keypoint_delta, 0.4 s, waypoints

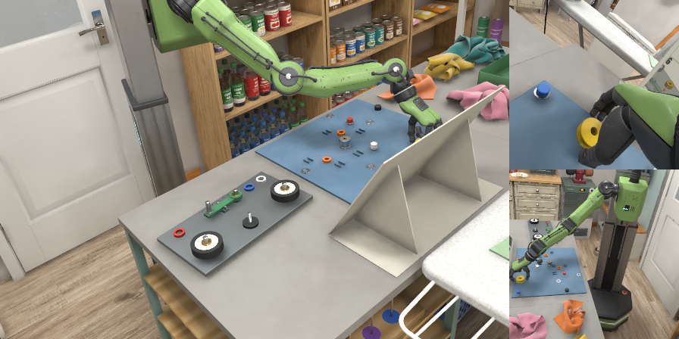R 397 736 1200, -1 100 0, 67 1 -74, 58, tips 15 10 125, 24 83 125, 6 83 125, -10 40 66. Base. Camera 760, -6 54 84, 99 12 0

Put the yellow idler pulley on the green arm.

R500500500506500493493500508t500504500i500496500m500495500r500500499 B500500500
